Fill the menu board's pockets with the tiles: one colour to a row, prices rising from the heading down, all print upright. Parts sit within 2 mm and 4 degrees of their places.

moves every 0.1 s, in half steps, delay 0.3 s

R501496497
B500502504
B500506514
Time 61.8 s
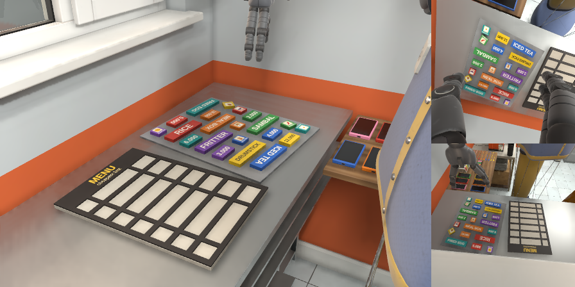C529 R533586551501600500475500403152t500408677i515590678m485590678e631453543

B499511528
B498517542
B497522555
B497526564
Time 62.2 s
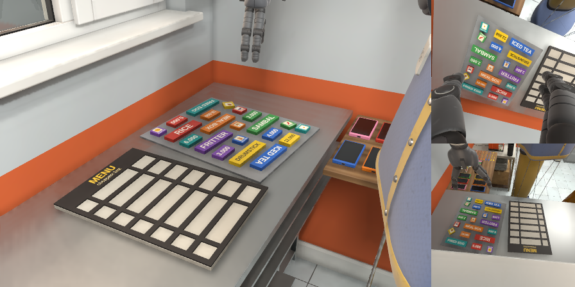C529 R528587548501600499477500403152t500408677i515590678m485590678e628453542

B497529571
R504498499 B497531576
B496532578
B496531576
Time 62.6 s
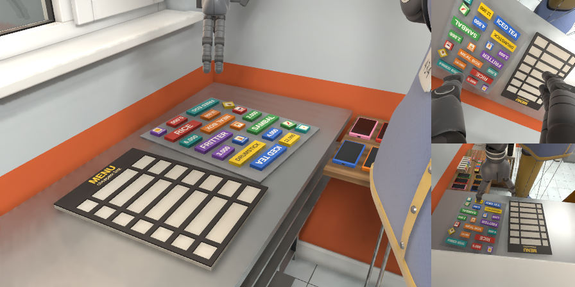C529 R497586522501600500494500400152t500408677i515590678m485590678e600453536

B496528570
B497525562
B498521552
B499516540
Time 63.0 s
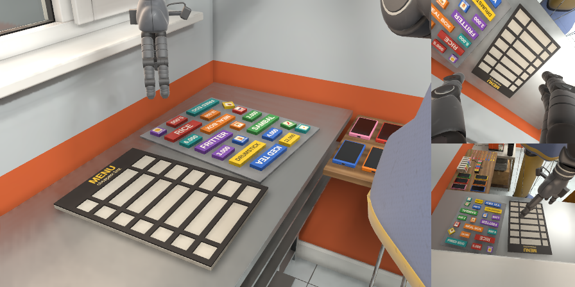C529 R463586482501600500516500401152t500408677i515590678m485590678e561453518

B499510525
B500505511
hold
hold
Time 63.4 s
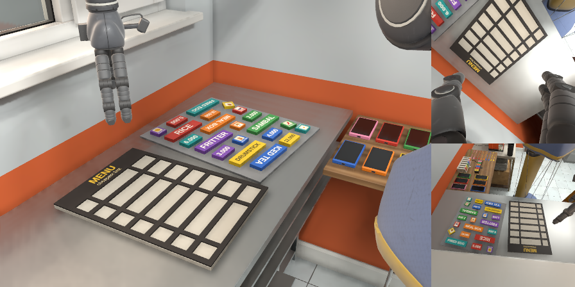C529 R447586454501600501529500404152t500408677i515590678m485590678e536453500

hold
hold
hold
hold
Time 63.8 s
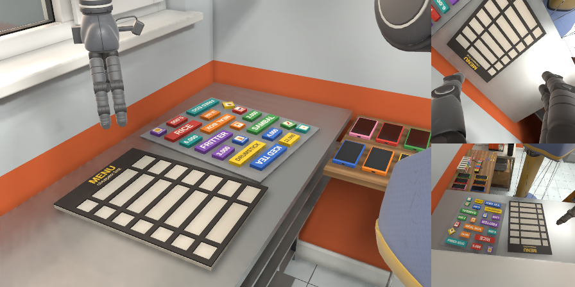C529 R446587452501600500530500405152t500408677i515590678m485590678e533453498

hold
hold
hold
hold
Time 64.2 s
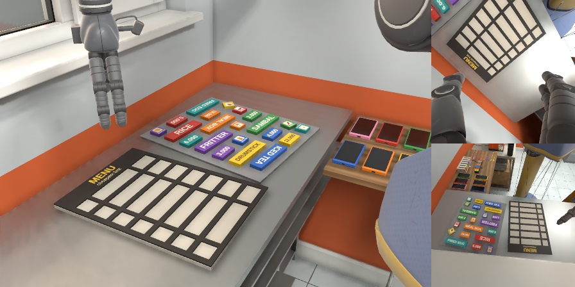C529 R446586451501600500530500405152t500408677i515590678m485590678e533453498

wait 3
R507498502t500504500i500496500m500496500
R511502507500502500500t500512500i500488500m500488500
R518506515500504500500i500489500m500489500
R526510523500508500500t500510499i500490499m500490499
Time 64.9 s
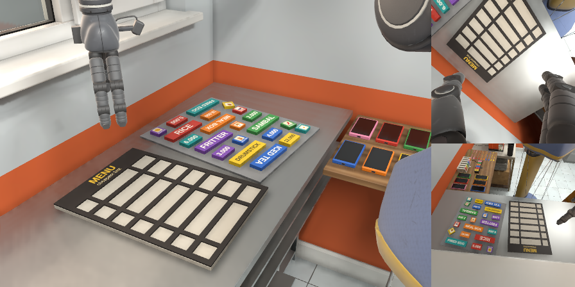C529 R446586452501600500530500405152t500408677i515590678m485590678e533453498

R538516534500510500500t500507499i500490499m500490499
R548522545500512500500t500506500i500489500m500489500
R558526555501514502500t500506500i500488500m500488500
R563530559503516501500t500507500i500488500m500488500
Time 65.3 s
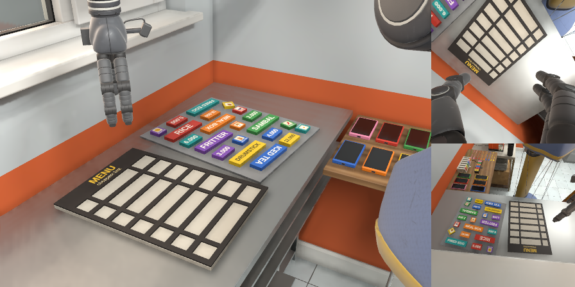C529 R450589456501600500526500404130t500422677i515575678m485575678e537454499

R567532563502518499500t500508500i500488500m500488500
R565532563500518500500t500508500i500488500m500488500e549488501
R564532561500518500500t500508500i500488500m500488500
R566530561502518499500t500509500i500488495m500488495
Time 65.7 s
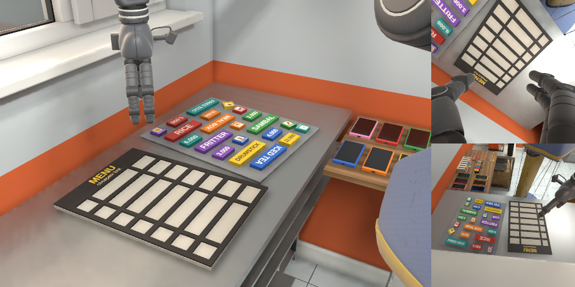C529 R462595468500600500516500401107t500431677i515561678m485561678e548453502

R564532561502518499500t500509500i500488489m500488489
R565532563500516500500t500510500i500487483m500487483
R567532564500516500500t500510499i500489487m500489487
R567530564501518502500t500512492i500496493m500496493
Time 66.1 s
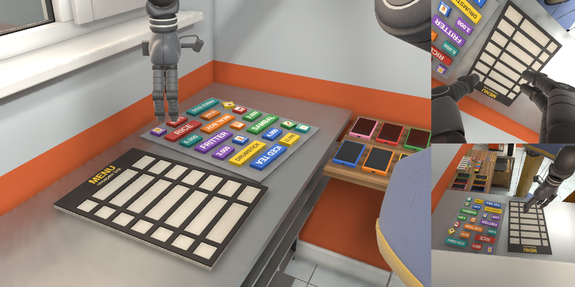C529 R475603481501600500503500400081t500441677i515545675m485545675e559450502

R565530563503518501500t500512487i500497498m500497498
R564532561502518499500t500512484i500497500m500497500
R564532561502518499500t500511489
R564532561500518500500t500503502i500498500m500498500
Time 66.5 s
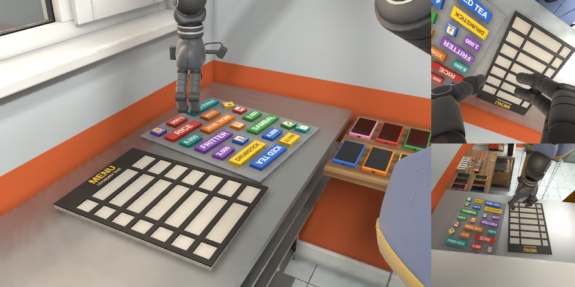C529 R488610495500600500490500400054t500456672i515533660m485533660e568449501

R565532563500516500500t500495504
R565532563500516500500t500500498
R565532563502518499500t500503495
R564532561502518499500t500504496
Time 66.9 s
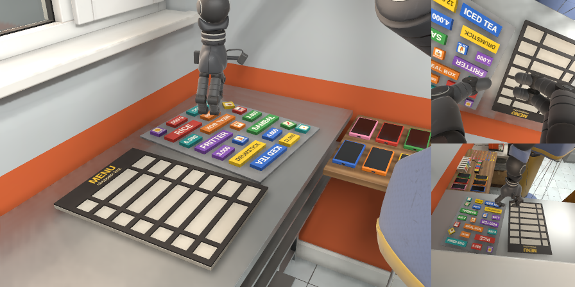C529 R501618508500600500477500403041t500466662i515530660m485530660e575449501

R562532562503518501500t500502499
R562532562503518501500t500502500
R565532563502518499500
R564532561500516500500
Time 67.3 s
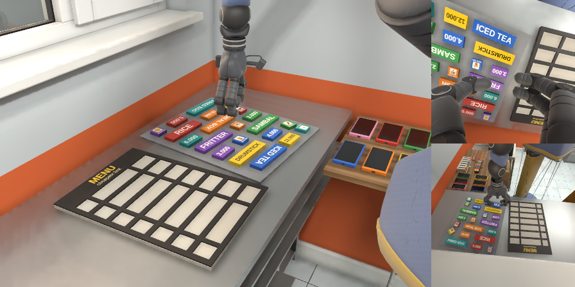C529 R515625522500600500465500406040t500467659i515530660m485530660e580451502

R564532561500516500500
R562532562502518499500
R562532562502518499500e514538518
R562532562502516499500
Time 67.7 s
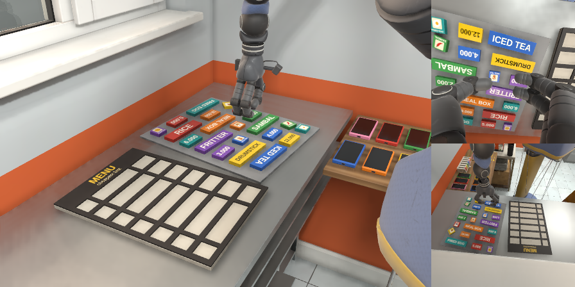C529 R528633535500600499454499411038t500469659i515530660m485530660e584454504

R562532562500516500500
R564532561502518499500
R562532562502518499500
R561532560503518501500
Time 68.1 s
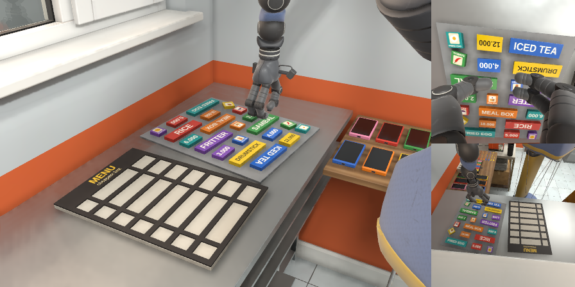C529 R541640549500600500443500418038t500469659i515530660m485530660e588460506

R556530557502516499500
R552526550502514499500
R540518540502512499500
R533514531502510499500
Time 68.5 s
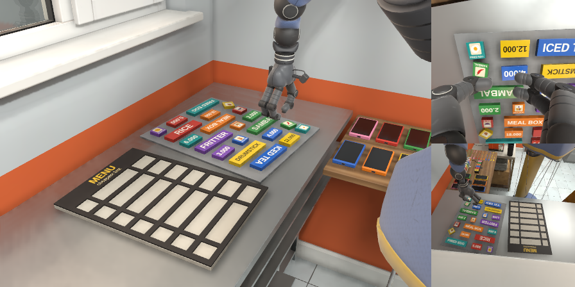C529 R554648563500600500433500426038t500469659i515530660m485530660e590467509

R521508520
R512504511500502500500
R505500503500502500500
hold
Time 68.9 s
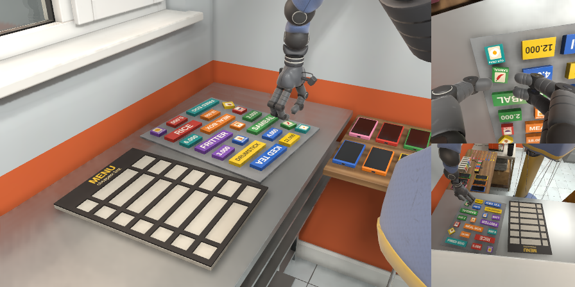C529 R563652571500600500427500432038t500469659i515530660m485530660e592472511

hold
hold
hold
hold
R496494495
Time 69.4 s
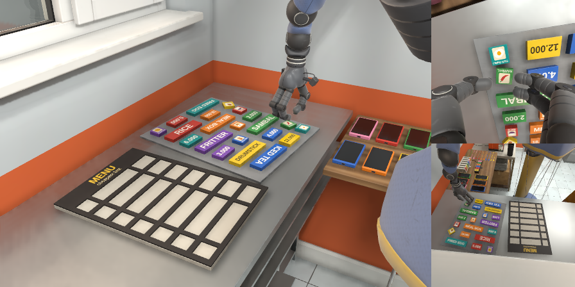C529 R564653572500600500426500432038t500469659i515530660m485530660e593474512

R494494496
hold
hold
hold
R499508496
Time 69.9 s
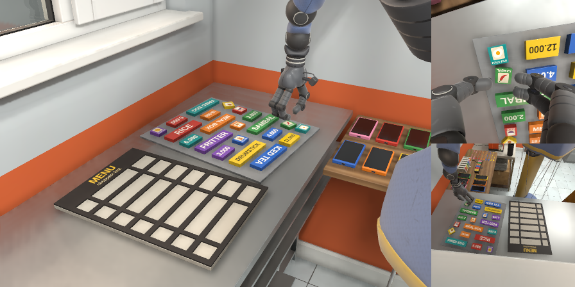C529 R563652572500600500426500432038t500469659i515530660m485530660e592473512

R499518496
R497528497
R497528497502500499500
R499524496
R501518497
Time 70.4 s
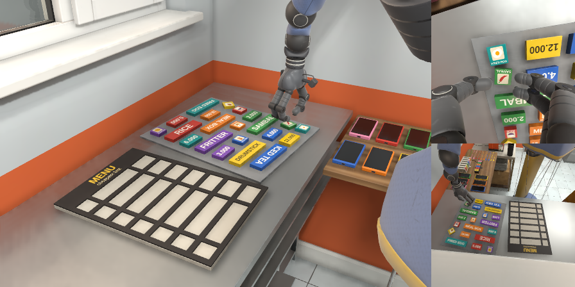C529 R563655572500600500426500432038t500469659i515530660m485530660e592475512

hold
R499500496
hold
hold
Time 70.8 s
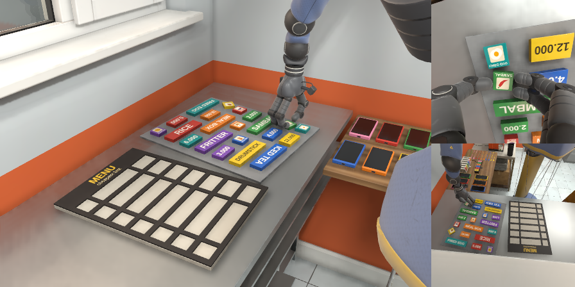C529 R563660572500600500427500432038t500469659i515530660m485530660e590479514

Rt500504500i500496500m500496500
Rt500505500i500495500m500495500
Ri500495500m500495500
Rt500499500i500499500m500499500
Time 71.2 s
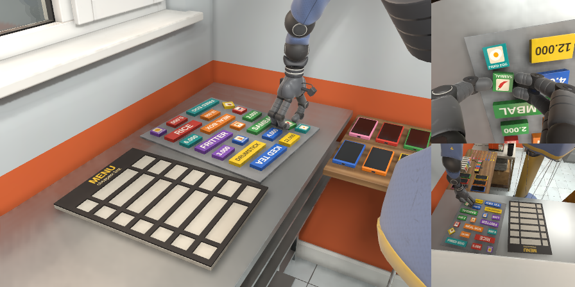C529 R563661571500600500426500432038t500469659i515530660m485530660e590480514

Rt500501498i500498499m500498499
Rt500502498
Rt500503499i500498499m500498499
R499488498
R497480499
R494478494t500504499i500497500m500497500e500500500
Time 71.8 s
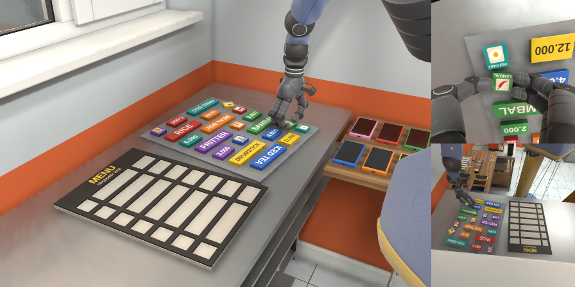C529 R563661571500600500426500432032t500471658i515526660m485526660e590480514

R489480487i500497499m500497499e498502501
R476480478500498500500e492500501
R462482468500496500500t500505498i500495498m500495498
R443484455499496498500
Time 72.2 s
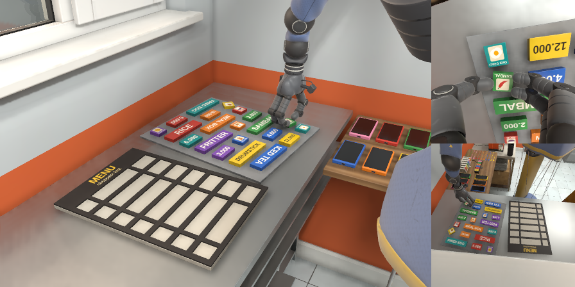C529 R563658571500600500426500432032t500471659i515526660m485526660e591478513

R429488443499496498500t500506497
R412490430499494498500
R406492423501494497500
R401494421502494499500e463516510
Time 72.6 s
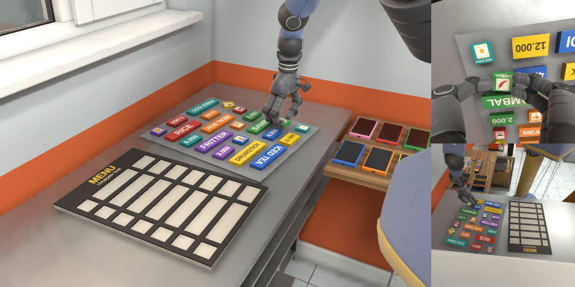C529 R555655565500600500428501431032t500471659i515526660m485526660e590474512

R398498419500492500500e464522512
R401498421500492500500
R401498421499494498500
R401498421499494498500
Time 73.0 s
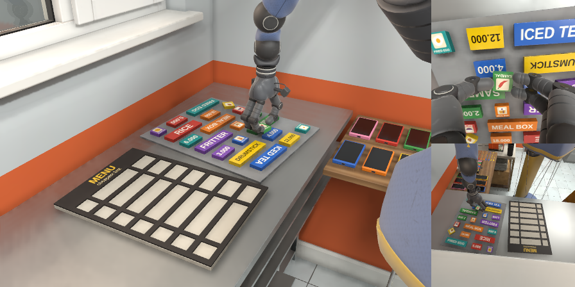C529 R537654550502600501431502428032t500472659i515526660m485526660e584473512

R401498421499494498500
R401498421499492498500e450542514
R403496420500492500500
R403498420500494500500
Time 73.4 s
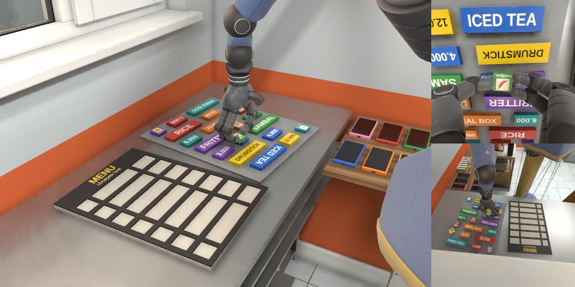C529 R516654534503600502435503424032t500472659i515526660m485526660e575476514

R405498421499494498500
R403498420499494498500
R403498420499494498500e438564510
R403498422500492500500
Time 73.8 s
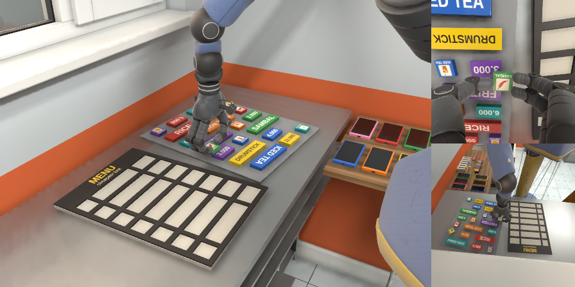C529 R495654518503600502439503421032t500472659i515526660m485526660e565484516

R401496423500492500500
R403496420499494498500
R405498421501494497500
R403498422502494499500
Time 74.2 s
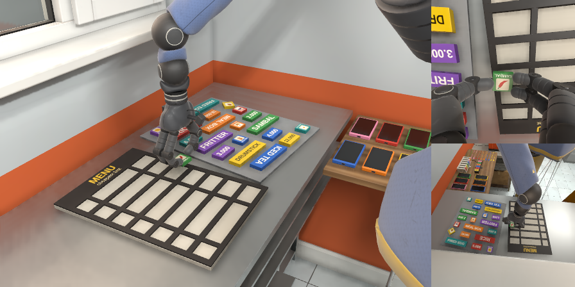C529 R474654502504600502443504418032t500472659i515526660m485526660e552496518

R405498421500492500500
R405496420500492500500
R405498421501494497500
R411498428502494499500
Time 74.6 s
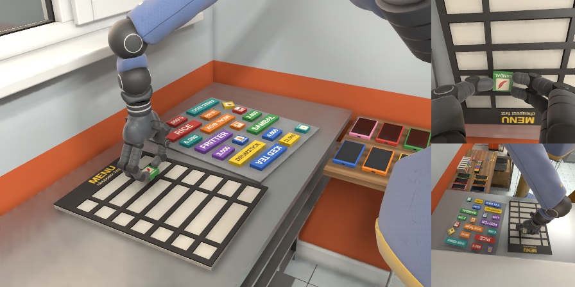C529 R454654485505600502447505416032t500472659i515526660m485526660e536511517

R422500435500494500500
R437498447500496500500
R450498457
R467498471502498499500
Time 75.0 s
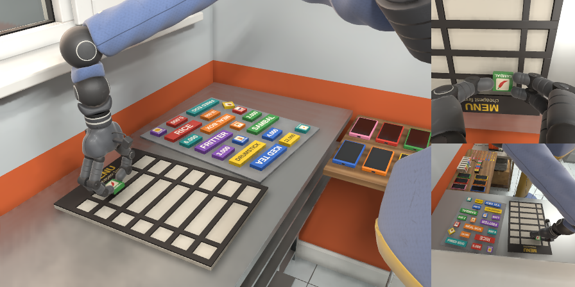C529 R434655469507600502451505413032t500472659i515526660m485526660e519527511

R482498483
R493498492501498502500
hold
hold
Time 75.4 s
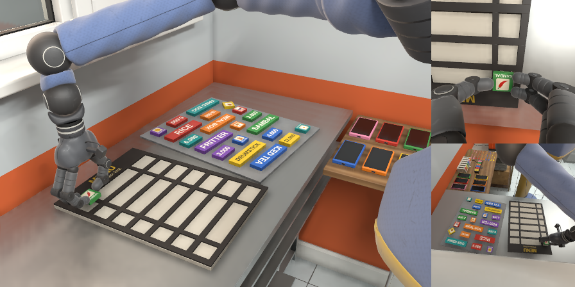C529 R423655461507600502453505412032t500472659i515526660m485526660e508537506

hold
hold
hold
R506498498
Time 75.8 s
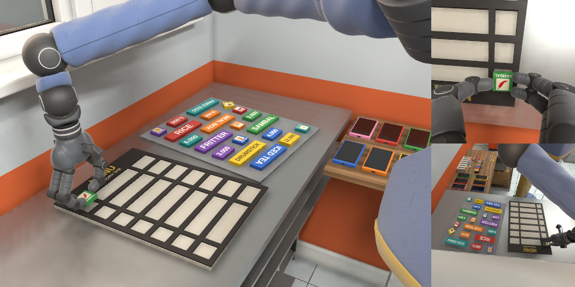C529 R421655460507600503454505412032t500472659i515526660m485526660e507537505

hold
R506496498
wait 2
R501500502498500501500
R501504504496500501500
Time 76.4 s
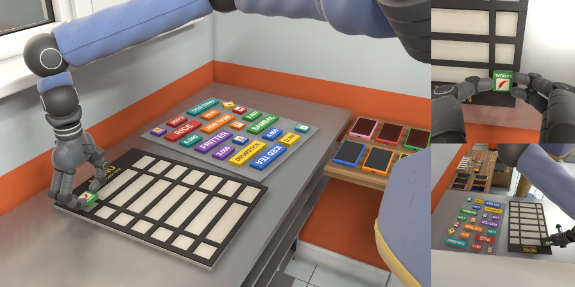C529 R422655460507600503454505412032t500472659i515526660m485526660e507537505

R501508504
R502510499
R501510497
R501506497
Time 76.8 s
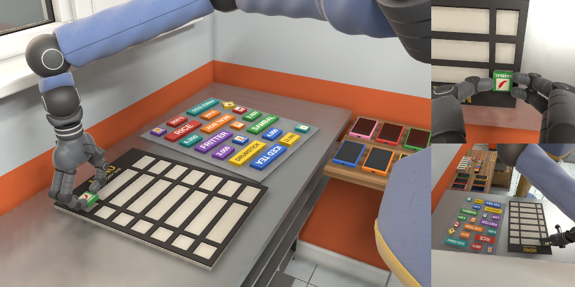C529 R422656460506600501454504412032t500472659i515526660m485526660e508537506

R499502498501500502500
R499500498499500504500
R502502499499500509500
R506502500497500511500
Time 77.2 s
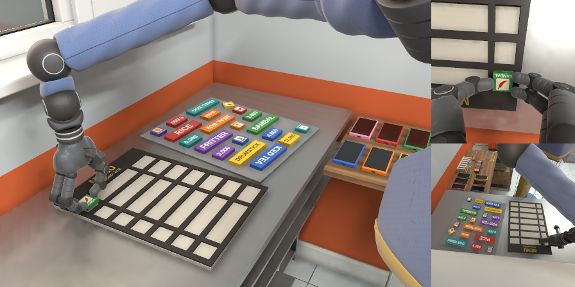C529 R421659460506600501454504411032t500472659i515526660m485526660e508538506

R506500500497500509500
hold
hold
hold
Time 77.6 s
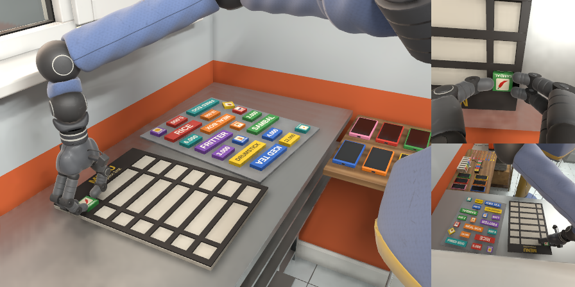C529 R422660460500600500454500411032t500472659i515526660m485526660e511536507

R501496497t500503499i500497499m500497499
R501494497t500500501i500499500m500499500
R503488497t500498500i500502500m500502500
R504482499t500497500i500503500m500503500
R508472504500498500500i500504500m500504500
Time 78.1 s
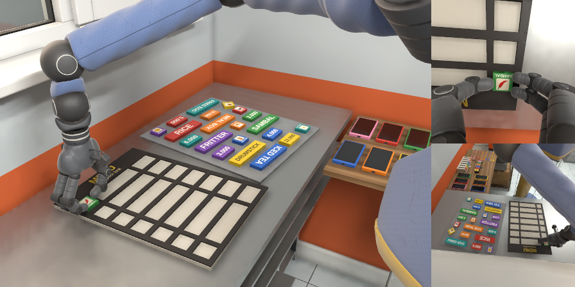C529 R421660460499600499453499412032t500471659i515526660m485526660e512535508

R513466508500496500500
R525462519500492500500t500500499
R537466530500488500500
R553472546500484500500
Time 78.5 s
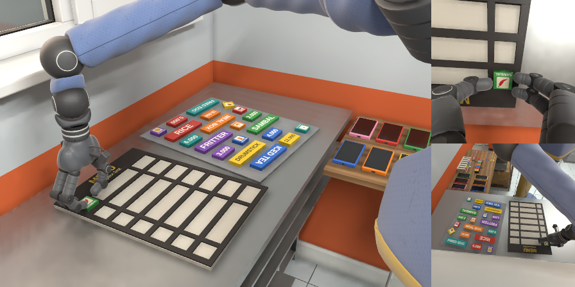C529 R422657461499600499454499411037t500469659i515528660m485528660e513533508

R566476561500478500500
R580482571500474500500e571434525
R589486579500472500500e579432523
R592490582500470500500
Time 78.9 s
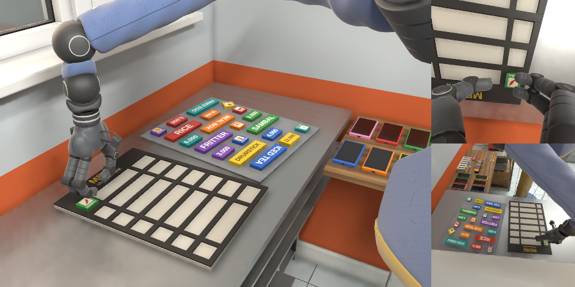C529 R429651467499600499461499408038t500469658i515530660m485530660e521525512

R592494584500470500500
R592496584502470499500
R592496584500470500500
R592496582500470500500
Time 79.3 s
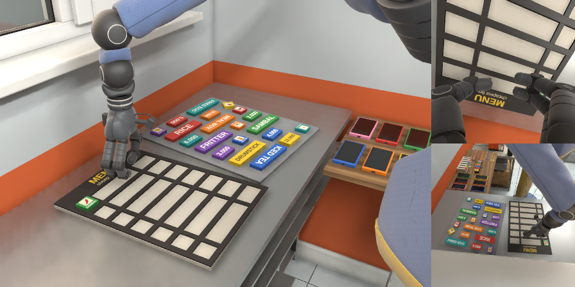C529 R446648483499600499481499402038t500469658i515530660m485530660e537510517

R594496583500470500500e560442497
R592496582501470502500e555448495
R592496582501470502500e548454493
R592496584502470499500
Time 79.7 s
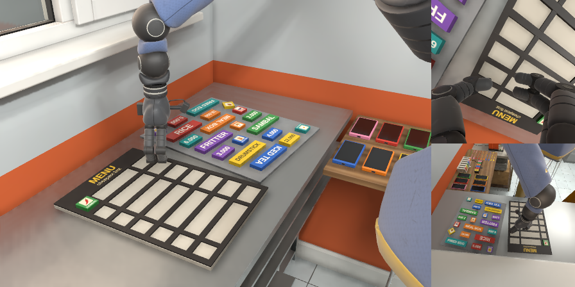C529 R465648501500600499503499400038t500469658i515530660m485530660e551495518

R592496584502470499500
R590498584502470499500
R592498582500470500500
R592498582500470500500e525480494
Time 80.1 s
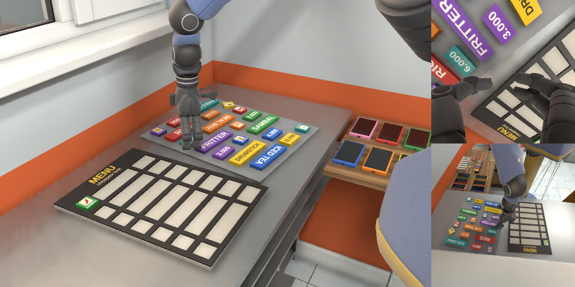C529 R484648519500600499525499403038t500469658i515530660m485530660e562483516

R592496584503470501500
R592496582503470501500
R592496582502470499500
R589500580502470499500
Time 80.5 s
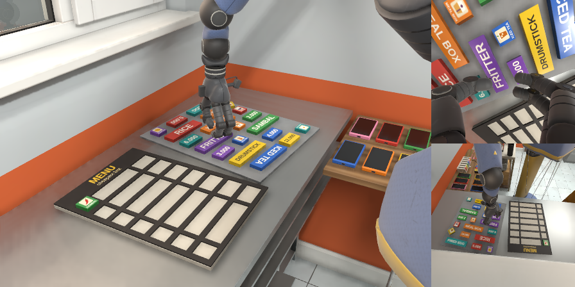C529 R503648537500600499546499411038t500469658i515530660m485530660e569475514

R587502581502472499500e501506502
R583504576500474500500
R575508568500476500500
R562512554502480499500
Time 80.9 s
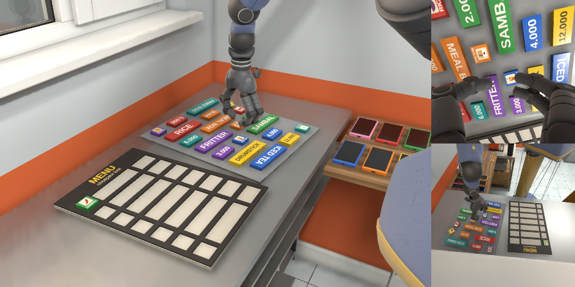C529 R522648554500600500564500423038t500469658i515530660m485530660e572470512

R547514542502484499500
R531512526502488499500
R518508515
R508504506502498499500
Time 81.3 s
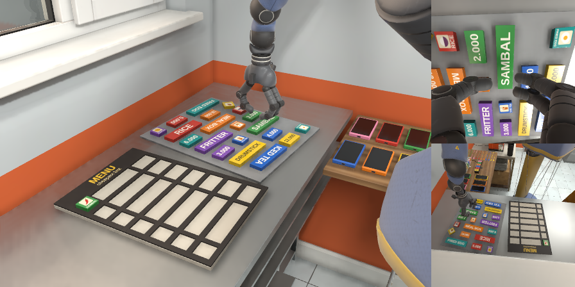C529 R537651569500600499577499436038t500469658i515530660m485530660e572471512

hold
hold
hold
hold
